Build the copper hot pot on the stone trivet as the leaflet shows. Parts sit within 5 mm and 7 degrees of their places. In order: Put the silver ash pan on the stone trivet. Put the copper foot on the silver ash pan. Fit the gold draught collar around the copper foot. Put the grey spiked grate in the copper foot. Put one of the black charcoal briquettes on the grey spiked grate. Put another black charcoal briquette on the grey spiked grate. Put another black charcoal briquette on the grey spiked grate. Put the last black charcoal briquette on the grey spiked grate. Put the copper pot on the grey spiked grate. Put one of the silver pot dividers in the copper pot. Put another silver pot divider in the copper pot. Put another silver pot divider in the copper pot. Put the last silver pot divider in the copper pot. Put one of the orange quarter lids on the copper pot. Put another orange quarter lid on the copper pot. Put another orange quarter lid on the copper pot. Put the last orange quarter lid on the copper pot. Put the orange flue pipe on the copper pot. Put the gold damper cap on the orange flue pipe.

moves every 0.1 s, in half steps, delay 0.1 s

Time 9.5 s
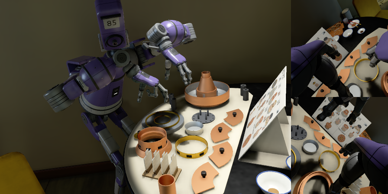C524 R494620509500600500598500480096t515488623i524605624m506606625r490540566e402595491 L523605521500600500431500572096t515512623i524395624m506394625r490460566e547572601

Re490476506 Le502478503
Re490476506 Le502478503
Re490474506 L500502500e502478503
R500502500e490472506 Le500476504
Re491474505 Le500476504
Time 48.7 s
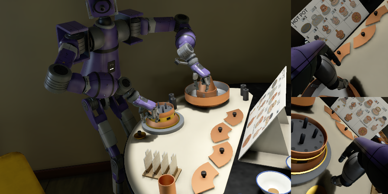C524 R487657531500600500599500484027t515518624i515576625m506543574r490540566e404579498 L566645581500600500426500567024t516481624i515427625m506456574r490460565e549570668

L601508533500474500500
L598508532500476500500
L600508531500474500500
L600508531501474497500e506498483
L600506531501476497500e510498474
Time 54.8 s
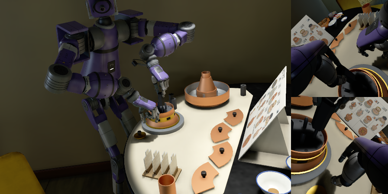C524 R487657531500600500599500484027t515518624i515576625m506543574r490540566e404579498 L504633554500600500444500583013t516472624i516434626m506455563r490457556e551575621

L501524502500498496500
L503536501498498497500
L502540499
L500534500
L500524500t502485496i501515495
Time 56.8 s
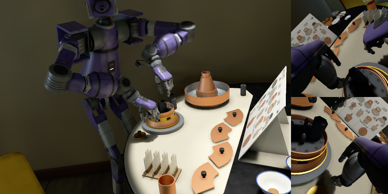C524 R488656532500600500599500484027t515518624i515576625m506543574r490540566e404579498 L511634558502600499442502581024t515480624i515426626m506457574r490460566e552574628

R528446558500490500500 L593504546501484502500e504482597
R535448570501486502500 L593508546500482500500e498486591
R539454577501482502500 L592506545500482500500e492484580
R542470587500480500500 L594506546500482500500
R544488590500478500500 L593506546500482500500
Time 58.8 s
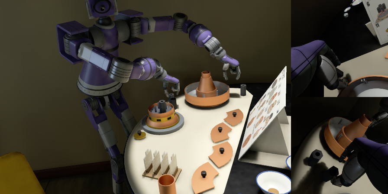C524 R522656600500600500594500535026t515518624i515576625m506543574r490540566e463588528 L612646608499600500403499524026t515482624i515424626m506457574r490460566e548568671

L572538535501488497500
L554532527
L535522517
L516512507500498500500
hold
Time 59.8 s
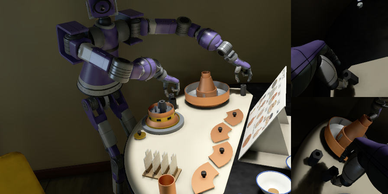C524 R522658600500600500594500535026t515518624i515576625m506543574r490540566e463588528 L629656617500600500401500515026t515482624i515424626m506457574r490460566e551573660

R502532499e488530507
R500532500t500503500i500498500e482540508
R500522500t500509500i500492500e487530505
Rt500512500i500489500
R500502500t500512500i500489500
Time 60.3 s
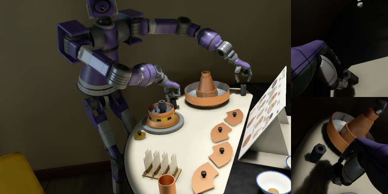C524 R522664600500600500594500535019t515523625i516571625m506543574r490540566e460595529 L629656617500600500401500515026t515482624i515424626m506457574r490460566e551573660

Rt500502500i500498500
Rt501508497i501492497m500500498r500500498
R500500500t501515495i502485495m500500497r500500497
R499488498t502519494i503482494m500500497
R497472495t501519494i502482494m500500497r500500497
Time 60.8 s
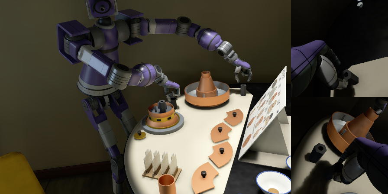C524 R522663600500600500594500535012t515528624i516567625m506543572r490540564e460595529 L629656617500600500401500515026t515482624i515424626m506457574r490460566e551573660

R494452481500502500500t502519494m500500497r500500497
R490434469500506500500m500500497
R483428454500510500500m500500497r500500497e482452455
R481430446500512500500e476450454
R481426442500514500500m500500497r500501497e469450453
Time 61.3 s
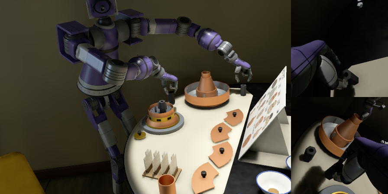C524 R519648592500600500595500530012t515528624i515567625m506544567r490540560e458587521 L629656617500600500401500515026t515482624i515424626m506457574r490460566e551573660

R480430440500514500500e466452455
R477438435500516500500m500500497r500501498
R474450430499518503500
R476472429499518503500
R477490430500516500500t501518495i503481495m500501499r500501499
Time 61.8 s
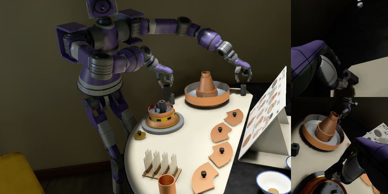C524 R512631572500600500599500513012t515528624i515567625m506544564r490542557e444574507 L629656617500600500401500515026t515482624i515424626m506457574r490460566e551573660

R482506448500510500500
R489512467500506500500
R494510485e488496495
Re499494498
hold
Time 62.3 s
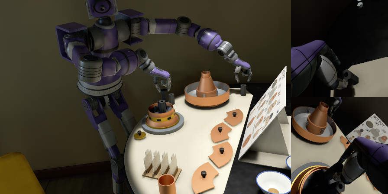C524 R509633563500600500600500508013t515528624i515566625m506544563r490543556e436574503 L629656617500600500401500515026t515482624i515424626m506457574r490460566e551573660

hold
hold
hold
R500502496
R498506492502502499500
R499516494
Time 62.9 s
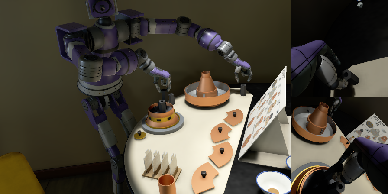C524 R509633563500600500600500508013t515528624i515566625m506544563r490543556e436574503 L629656617500600500401500515026t515482624i515424626m506457574r490460566e551573660

R499526498
R500534500
R500536500
R500532500
R500522500t501514496i503486496
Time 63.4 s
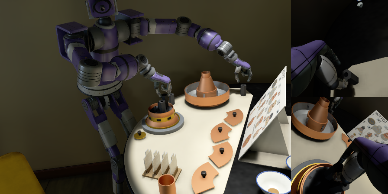C524 R509641562501600501600499507013t515528624i515566625m506544563r490543556e435581504 L629656617500600500401500515026t515482624i515424626m506457574r490460566e551573660

R500512500t500505499i501495499
R500506500t500499500i500501500
Rt500499500i499501500
Rt500498500i499502500
Rt500498500i500502500
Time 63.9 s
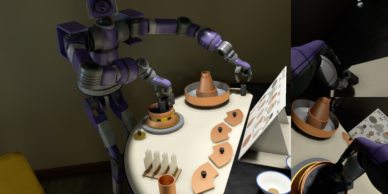C524 R509644563501600501600499507015t515526624i515568625m506544563r490543556e435582504 L629656617500600500401500515026t515482624i515424626m506457574r490460566e551573660

Rt500496500i500504500
Ri500503500
R500498500m500499505r500499504
R500488500m500498507r500498506
R499476498m500498507r500498507
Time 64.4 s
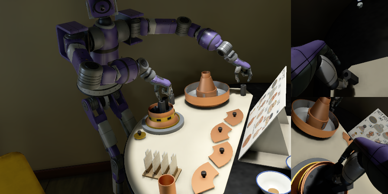C524 R509643563501600501600499507021t515522624i515572625m506544566r490542558e435581504 L629656617500600500401500515026t515482624i515424626m506457574r490460566e551573660

R497464495500504500500m500500506r500499505e501472493
R495458491500510500500t500497500i500502500m500500502r500500504
R492468486498518501500t500496500i500503500m500500502
R491482480498524501500m500501502
R492494477500528500500
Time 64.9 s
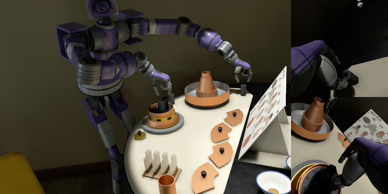C524 R507635560501600500600499497024t514519624i515575626m506542572r490541565e434577503 L629656617500600500401500515026t515482624i515424626m506457574r490460566e551573660

R491502480500530500500
R491506480499528503500
R492506482499524503500
R494506485498518501500
R494506490500512500500
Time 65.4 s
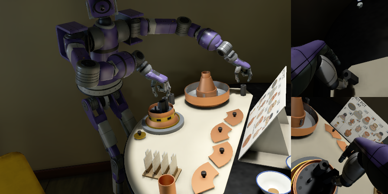C524 R505635554500600500596500472027t514518624i515576626m506544574r490541566e433580503 L629656617500600500401500515026t515482624i515424626m506457574r490460566e551573660

R496504493500506500500
hold
hold
hold
R501514502e504502503
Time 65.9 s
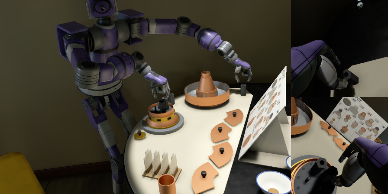C524 R504636553500600500595500468027t514518624i515576626m506544574r490541566e432580503 L629656617500600500401500515026t515482624i515424626m506457574r490460566e551573660

R499530503e502510503
R498536501
R500532500t500504500i500496500
R500520500t500509500i500491500
R500510500t501513500i501487500
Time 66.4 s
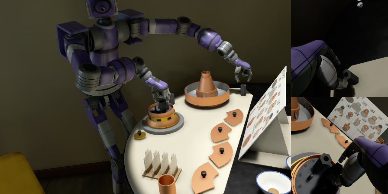C524 R504643553500600500595500468024t515520624i515574626m506544574r490541566e432584504 L629656617500600500401500515026t515482624i515424626m506457574r490460566e551573660

Rt501511500i501489500
Rt501503499i501495499
Rt501510497i502488496m500500498r500500498
Rt502517494i503482493m500500497r500500497
R500498500t502520494i503482494m500500497
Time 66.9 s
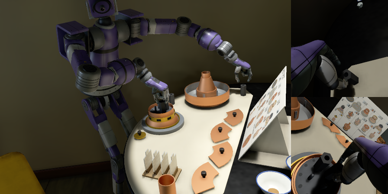C524 R504644553500600500595500468014t515526624i516566625m506544573r490541565e432584504 L629656617500600500401500515026t515482624i515424626m506457574r490460566e551573660

Rt501521494i502481494m500500497r500500497
R500496500500498500500m500500497r500500497
R500498500500496500500t502520494m500500497
R500498500500494500500m500500497r500501497
R500500500500492500500
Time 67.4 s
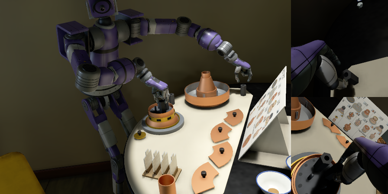C524 R504644553500600500595500470013t515527624i515566625m507544568r490541560e432584504 L629656617500600500401500515026t515482624i515424626m506457574r490460566e551573660

R500500500500492500500m500500497r500501497
R500500500500492500500
R500500500500492500500m500500497r500501498
R500500500500494500500
R498500501500494500500
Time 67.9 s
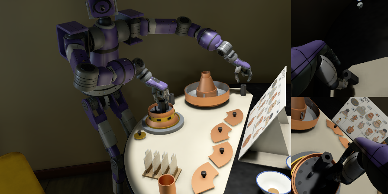C524 R504644553500600500597500477013t515527624i515566625m507544564r490542556e430583503 L629656617500600500401500515026t515482624i515424626m506457574r490460566e551573660

R498498501500492500500m500501499r500501499
R500498500500492500500
R500500500500492500500
R499500498500492500500
R500500500502494499500
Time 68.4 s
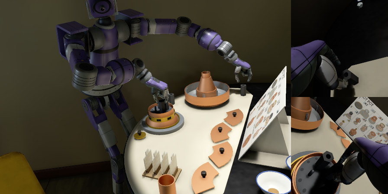C524 R504644553500600500599500485013t515527624i515566625m507545563r490543555e429582502 L629656617500600500401500515026t515482624i515424626m506457574r490460566e551573660

R500500500500494500500
R500500500500492500500e499488498
R500500500500492500500
R500500500500492500500
R500500500500494500500
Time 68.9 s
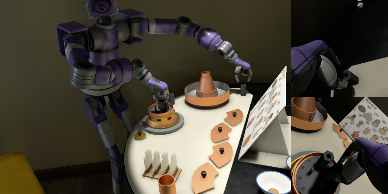C524 R504644553500600500600500492013t515527624i515566625m507545563r490543555e428580502 L629656617500600500401500515026t515482624i515424626m506457574r490460566e551573660

R500498500500494500500
R500498500500492500500
R500500500500492500500
R500500500500492500500
R500500500500492500500
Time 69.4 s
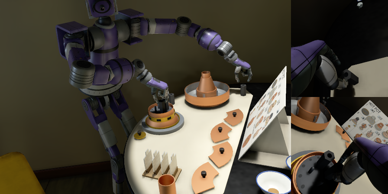C524 R504643553500600500600500499013t515527624i515566625m507545563r490543555e428578501 L629656617500600500401500515026t515482624i515424626m506457574r490460566e551573660

R498500501500494500500
R498500501500494500500
R500498500500492500500
R500498500502494499500
hold
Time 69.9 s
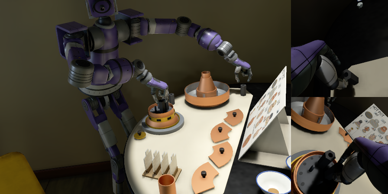C524 R504643554500600500600500506013t515527624i515566625m507545563r490543555e427577500 L629656617500600500401500515026t515482624i515424626m506457574r490460566e551573660

R500500500
hold
hold
R502502499498498501500 L500516500
R502504499t501515496i503485496 L500532500500502500500
R502506499501498502500t500505499i501495499 L500538500
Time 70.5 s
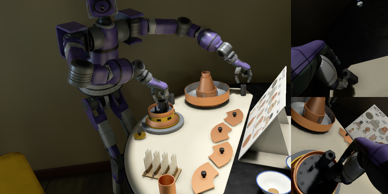C524 R504644553500600499600500506013t515527624i515566625m507545563r490543555e427577501 L629659617500600500401500516026t515482624i515424626m506457574r490460566e551575658

Rt500499500i500501500 L500534500t500497500i500504500
R500502500t500499500 L500520500t500491500i500509500
Rt500498500i499502500 L500508500t500488500i500513500
Rt500498500i500502500 L500504500t500489500i500509500
Rt500496500i500504500 L500502500t500499500i500502499
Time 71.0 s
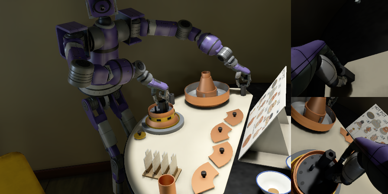C524 R504644553499600500600501507017t515524624i515569626m507545563r490543555e427577501 L629664617500600500401500516014t515474625i515433626m506457574r490460566e551578656

Ri500504500m500500501r500499501 Lt501494498i501509497m500500499r500500499
R500498500t500498500m500499505r500498505 L500498500t501487496i502517495m500500497r500500497
R500484500i500501500m500498507r500497506 L497484499t502480494i503521493
R501470497m500498508r500497507 L492466498m500500497r500500497
R499458489500496500500m500500506r500499506 L475442489500504500500t502479494m500500497r500500497
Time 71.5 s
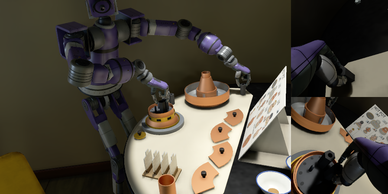C524 R504641553499600500600501507021t515521624i515572626m507543570r490540561e427575500 L628661616500600500401500516013t515474624i515435625m507456571r490460563e551575659

R495452480500488500500t500498500i500502500m500501504e487448489 L457426481500508500500m500500497
R496462468500478500500t500496500i500503500m500500502e476446486 L442418475500514500500m500500497r500500497
R495482462500470500500m499500502r500500501e472458491 L434424473500520500500
R495496459500468500500 L429436469498526501500m500500497r500499497
R495510459500468500500 L423446465499530503500
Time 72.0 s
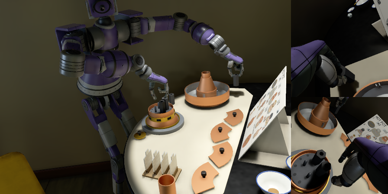C524 R503633544500600500596500528026t514518624i515575626m506543574r490540566e421563497 L613641610501600500405501531013t515474624i515435625m507456567r490459559e547566674

R496536461500466500500 L419466465501532502500m500500497r500499498
R496556461500468500500 L416478465501534502500
R496574464500472500500 L418484464499534503500m500499498r500499499
R495586466500474500500 L419486463499536503500
R496588472500478500500 L420488465501536502500
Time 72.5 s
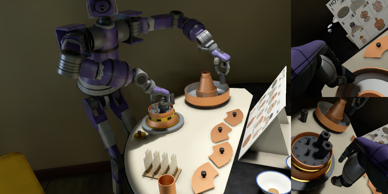C524 R502650534499600500584500554027t514518624i515575626m506543574r490540566e421569498 L590634600501600500420500560013t515474624i515435625m507456564r490458556e543564681

R499580478499484498500e509554508 L424488467500536500500
R497562483499490498500 L422488468498536501500
R497538490 L425486469499534503500
R500518496498498501500 L424486467501536502500e504492495
L427488468500536500500
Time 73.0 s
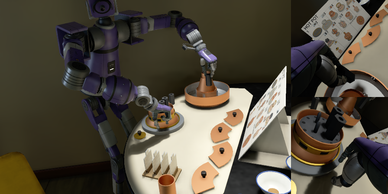C524 R502664530500600500579500561027t514518624i515575626m506543574r490540566e422579500 L569630591501600500444500583013t515474624i515435625m507455564r490458556e542563683

R500500500 L429488467498534501500
L425490469501536502500
L424486467501536502500
L427486468501536502500
L427488468500534500500
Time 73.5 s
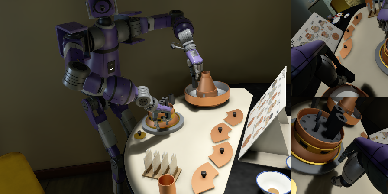C524 R502664530499600500579501561027t514518624i515575626m506543574r490540566e422579500 L549627582501600501475500597013t515474624i515435625m507455564r490458556e544563679

L424486467498536501500
L421486466499536503500e519490464
L423486465501534502500
L423486465500534500500
L419488465500534500500
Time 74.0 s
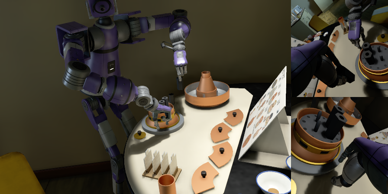C524 R502664530499600500579501561027t514518624i515575626m506543574r490540566e422579500 L527623573500600500509500600013t515474624i515435625m507455564r490458556e550562667

L416490465500534500500
L415494463501534502500
L412500462501532502500
L415510463498530501500e510502412
L427532468498522501500
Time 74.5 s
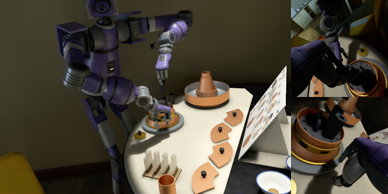C524 R502664530499600500579501561027t514518624i515575626m506543574r490540566e422579500 L504623562500600501539499592013t515474624i515435625m507455564r490458556e554562646

L444550474498514501500
L464552486
L484540493500502500500
L495522498
hold
